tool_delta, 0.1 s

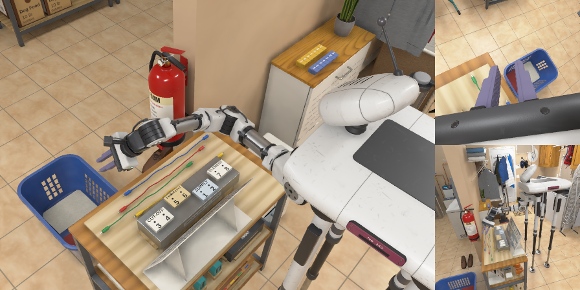R -294 1045 823, -72 69 1, -39 -42 82, 21. Base. Camera 2175, 5 75 66, 100 -6 0

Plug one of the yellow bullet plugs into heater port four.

R484492511494504496500 B500500500
